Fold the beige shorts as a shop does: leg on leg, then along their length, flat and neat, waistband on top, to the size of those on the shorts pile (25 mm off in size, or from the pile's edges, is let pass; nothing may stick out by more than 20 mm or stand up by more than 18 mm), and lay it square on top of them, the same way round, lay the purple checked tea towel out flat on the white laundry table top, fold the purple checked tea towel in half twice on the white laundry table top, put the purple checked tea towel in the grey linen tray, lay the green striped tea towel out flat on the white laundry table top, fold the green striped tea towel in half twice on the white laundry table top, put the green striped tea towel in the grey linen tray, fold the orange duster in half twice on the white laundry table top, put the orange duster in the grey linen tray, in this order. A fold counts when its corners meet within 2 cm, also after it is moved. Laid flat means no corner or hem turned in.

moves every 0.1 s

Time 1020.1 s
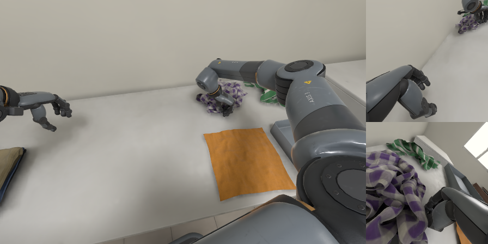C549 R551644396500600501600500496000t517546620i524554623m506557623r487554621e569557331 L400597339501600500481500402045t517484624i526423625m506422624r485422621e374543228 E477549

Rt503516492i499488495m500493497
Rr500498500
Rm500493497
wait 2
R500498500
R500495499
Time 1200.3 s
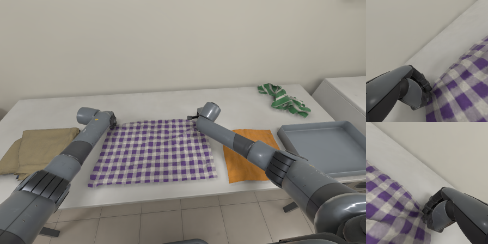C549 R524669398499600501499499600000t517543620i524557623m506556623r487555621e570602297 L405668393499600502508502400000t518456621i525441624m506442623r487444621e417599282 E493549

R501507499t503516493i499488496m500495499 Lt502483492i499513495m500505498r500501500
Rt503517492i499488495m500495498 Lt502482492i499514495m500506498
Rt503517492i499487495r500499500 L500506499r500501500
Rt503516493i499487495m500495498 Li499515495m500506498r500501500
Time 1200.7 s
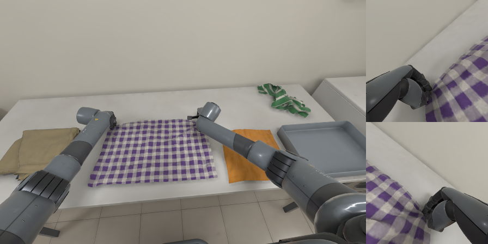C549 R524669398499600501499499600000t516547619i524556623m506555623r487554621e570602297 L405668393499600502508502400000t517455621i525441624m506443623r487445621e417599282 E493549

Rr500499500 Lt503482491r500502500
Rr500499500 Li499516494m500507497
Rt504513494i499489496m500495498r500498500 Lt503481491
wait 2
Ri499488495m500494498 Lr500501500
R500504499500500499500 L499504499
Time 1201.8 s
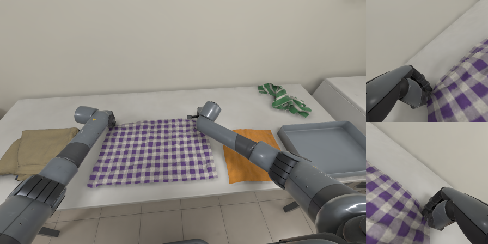C549 R524668396500600501499499600000t516550619i524554624m506554624r487551621e573602295 L405666391500600501508501400000t517454621i525442624m506445623r487448621e414600278 E493549

R500485496502500500500 L500484496
R500486495 L500485495502500500500t503481491m500506498
R500489496501500500500t501493505i500498501m500497501r500497500 L500489496
R500495498r500501500 L500496498
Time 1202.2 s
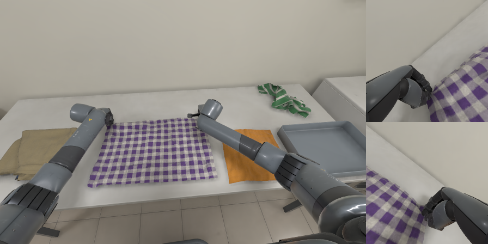C549 R525661394500600504499496600000t515549619i524554624m506554624r487550621e576602294 L405659389500600504508504400000t516454621i524442625m506445624r487448621e411602274 E493549

Lt504481491i499516494m500507497r500501500
Rt502505498i499492497m500496498
R500500500t502503499i499494498 L500500500
Rt501499501i500496499m500498499 Lt504482491i499516493r500501500
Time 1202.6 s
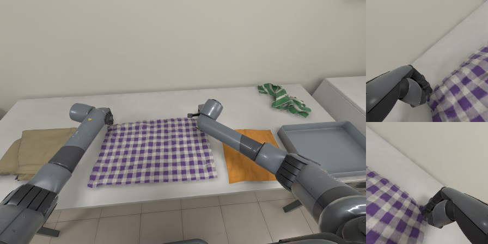C549 R525661394500600504499496600000t516547622i524554625m506553625r487551621e576602294 L405659389500600504508504400000t517450620i524445624m506447623r487449621e411602274 E493549

Rt501499500
Rt501499500 Lt504484492
Rt500498500i500497499
Rt500499500i500497499 Lr500499500
hold
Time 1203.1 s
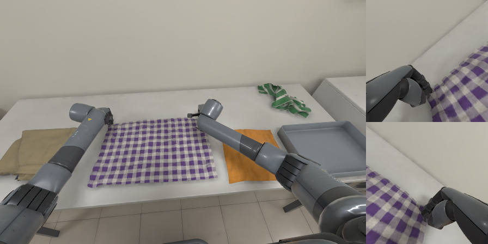C549 R525661394500600504499496600000t516545622i524554625m506552625r487552621e576602294 L405659389500600504508504400000t516450620i524445624m506447623r487449621e411602274 E493549

R500500502t500497500i500499499m500500499r500501500 Lt503487494i499513495m500505498
R500500503t500494501i500501500m500502500r500503500 Lt502495497i499508497m500502499
R499500505t500487501i501510501m500509501r499507500 Lt501502500i500503499m500500501
R499500507499499500500t500491501i500504500m500505500r500504500 Lt500508502i500500501m500498501
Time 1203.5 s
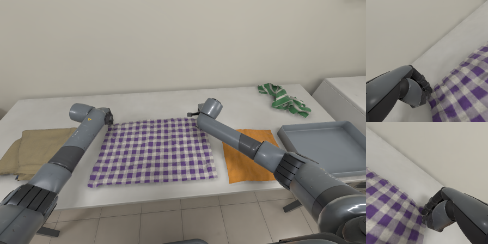C549 R525661396500600504499496600004t516537623i525559626m506557626r487556621e575601295 L405659389500600504508504400000t516452620i524444624m506446624r487448621e411602274 E493549

R500500507t500490501i501508500m500508500r499508500
R500500506t500497500i500501499m500502499r500503500
R500501505499500500500t500493501i501506500m500507500r499508500 Li500500499
R500501505t500498500i500502500m500502500r500503500 Lt501492497i500506497m500503499
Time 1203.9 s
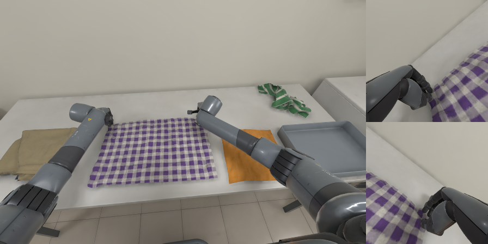C549 R525661399500600502498498600016t516531623i525563625m506563625r486562621e573600297 L405659389500600504508504400000t516458622i524444625m506445625r487448621e411602274 E493549

R500501504499499500500t501493500i501507500m500507500r499508500 Lt503481491i499511494m500506497
R500501504t501498500i500501500m500502500r500502500 Lt503477489i499514494m500507496
R500501503t501494500i501506499m500507499r499507500 Lt502486494i499508497m500504498
R500502502499500500500t500498500i500501499m500502499r500502500 Lt500507503i500500502m500502501
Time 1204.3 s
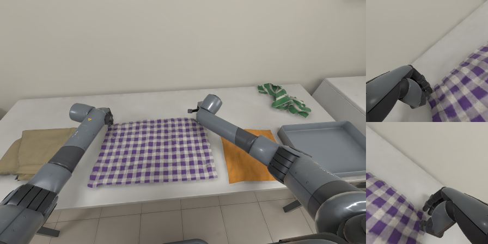C549 R524661400500600501497499600026t517526623i525568625m506568624r486568621e572599298 L405659389500600504508504400000t516453620i524446624m506446624r487448621e411602274 E493549

R500502501t500493501i501507500m500507500r499507500 Lt500507503
R500503500t500498500i500502500m500502500r500502500 Lt500507501i500499500m500499500
R500504500t500493500i501507500m500507500r499507500 Lt500501500i500501499m500500499
R501505500t500499500i500501500m500501500r500501500 Lt501495498i500504498m500501499
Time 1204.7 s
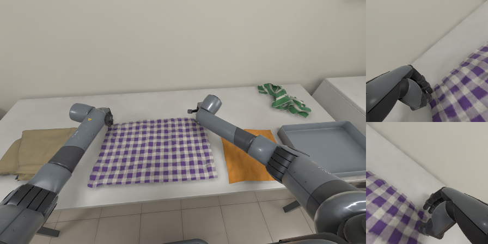C549 R525663401500600501497499600036t517521624i526573625m506573624r485574621e571599299 L405659389500600504508504400000t516459622i524446625m506447624r487448621e411602274 E493549

R500505500t500493500i501506500m500506500r499506500 Lt502484494i499510496m500505498
R500504499t500493500i501507500m500507500r499507500 Lt504475488i499515493m500508496
Rt500493500 Lt502483493i499510496m500506498
R500500500 Lt502493497i500505498m500503499
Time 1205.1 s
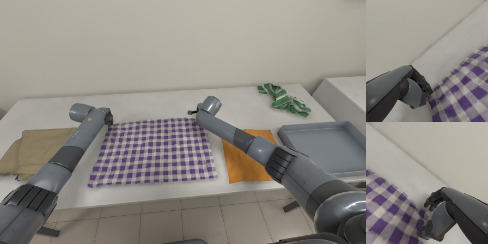C549 R525664400500600501497499600050t517514624i527580625m506580624r484581621e570600298 L405659389500600504508504400000t515454621i524447624m506447624r487448621e411602274 E493549

Rr500501500 Lt501502500i500500501m500501500
Lt500504501i500499501m500499500
Lm500499500
R499502498m500499500 Lm500500501
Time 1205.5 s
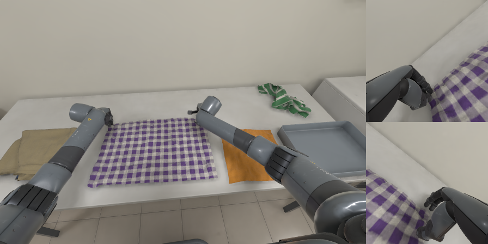C549 R525664401500600501497499600052t517513624i527581625m506581624r484581621e570599298 L405659389500600504508504400000t515458621i524446625m506447625r487448621e411602274 E493549

R499504497t500501500m500500501r500499500 Li500500499m500501500
R499505496500499500500i500499500m500499500 Lt501490496i500506497m500504498
R499505496i500499500 Lt503480491i499512494m500507496
R499505496t500505500i500497500m500498500r500499500 Lt503479490
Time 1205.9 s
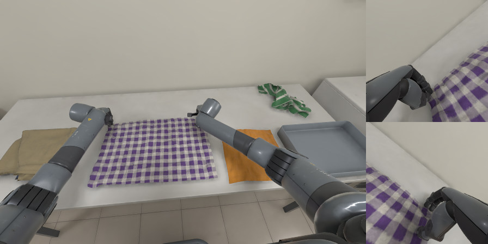C549 R524667399500600501497499600050t517513624i527580625m506580624r484580621e570600298 L405659389500600504508504400000t515455620i524448624m506448624r487448621e411602274 E493549

R498504496t500501500i500499500m500499500 Lt502489495i499507497m500504498
Lt501498499i500502500m500502499
Lt500504501i500498501m500500501
Lm500500501
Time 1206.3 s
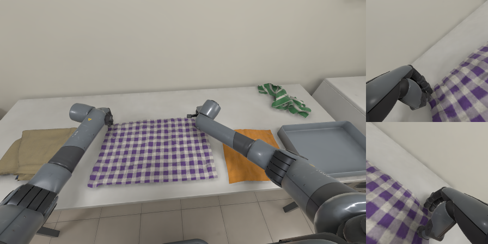C549 R524667398500600501497499600048t517515624i526579625m506579625r484580621e570601297 L405659389500600504508504400000t515457621i524447625m506447625r487448621e411602274 E493549

Lm500500499
Lm500500499
R500502500 Lm500500499
R500504500 Li500501500m500501500
R500504500
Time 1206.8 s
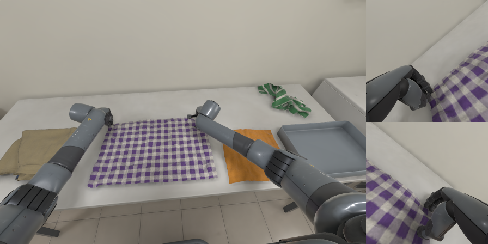C549 R524668398500600501497499600048t516515624i526579625m506579625r484580621e570601297 L405659389500600504508504400000t515458621i524446625m506447624r487448621e411602274 E493549

R500503500
R501504500 Lt500500501
R501505499
R501506499 Lt500499501
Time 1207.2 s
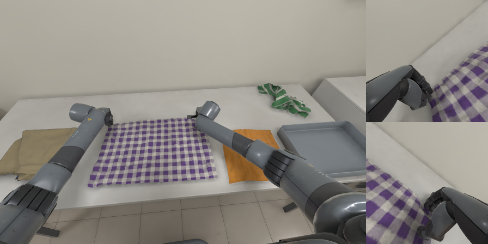C549 R524669399500600501496499600048t516514624i526579625m506579625r484580621e569601297 L405659390500600504508504400000t515458622i524446625m506447625r487448621e411602275 E493549

Lt499499500i500501499
R501505500t501499500
hold
Li500502500
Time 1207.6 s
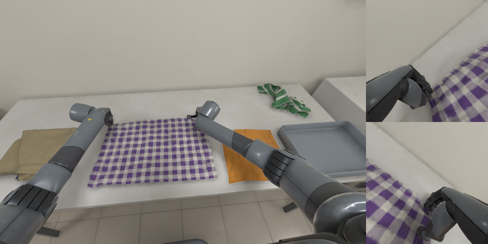C549 R524669399500600501496499600049t516514623i526579625m506579624r484580621e569601298 L405659390500600504508504400000t515457622i524446624m506447625r487448621e411602275 E493549

Rm500501500
hold
R501505499
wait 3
R501505499499500500500
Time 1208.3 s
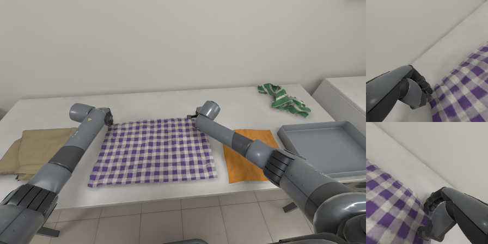C549 R524669399500600500496500600049t516514623i526579625m506579624r484580621e569601298 L405659390500600504508504400000t515458622i524447625m506447625r487448621e411602275 E493549

Rt502500501m500501501
hold
hold
Rt501500500
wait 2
Rt500502500i500499500m500499500r500495500
Rt500507499i500497500m500498500r501494500
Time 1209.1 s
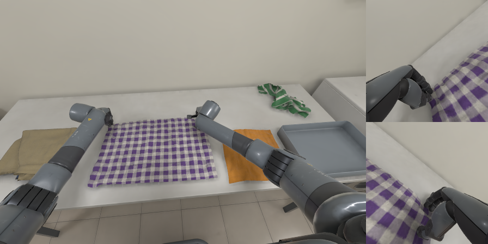C549 R524669399500600500496500600048t517514624i526579625m506579625r485579621e569601298 L405659390500600504508504400000t515458622i524447625m506447625r487448621e411602275 E493549

Rt500509499i500495500
R501506499m500497500r500497500
Rt501509499i500494499m500496499r500497500
Rt501505500m500496500r500496500
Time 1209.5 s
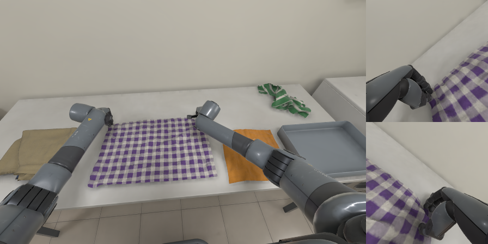C549 R524669399500600500496500600037t517522623i526575624m506576624r485573621e569601298 L405659390500600504508504400000t515458622i524447625m506447625r487448621e411602275 E493549

hold
Rt500501500i500499500m500498500r500497500
Rt500501500i500499500m500498500r500497500
Ri500499501
Rt500504499i500497500m500498500
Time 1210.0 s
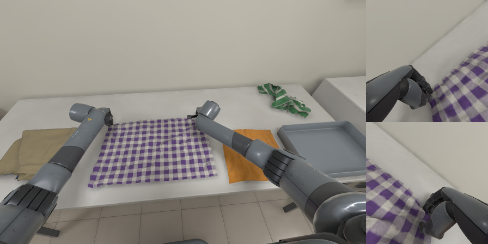C549 R524669399500600500496500600031t517524623i526571624m506572624r486568621e569601298 L405659390500600504508504400000t515458622i524447625m506447625r487448621e411602275 E493549

Rt500506499i500497500m500498500r500499500
Rt501510498i500494499m500496500r500499500
Rr500498500
Rt501509498i499494499m500496500r500498500
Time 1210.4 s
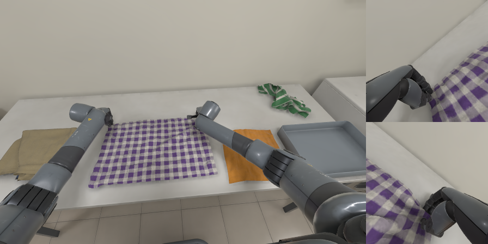C549 R524669399500600501496499600017t518533621i525566623m506568623r486567621e569601297 L405659389500600504508504400000t515458622i524447625m506447625r487448621e411602275 E493549

R501505499i500495500m500497500r500497500
Rm500497500
R501506499t500502500i500497500r500497500
R501506498t500502500m500497500r500497500
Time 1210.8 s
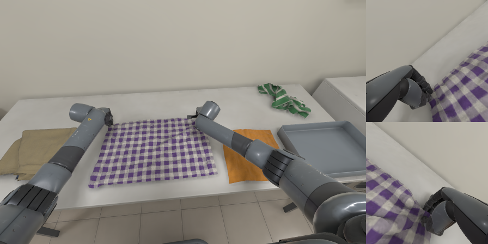C549 R523669399500600501496499600009t518538620i525562623m506565623r486564621e569601298 L405659390500600504508504400000t515458622i524447625m506447625r487448621e411602275 E493549

Rt500501501
Rt500503500i500497500m500497501r500498500
Rr500498500
Rt500505498i500496499m500498500r500497500
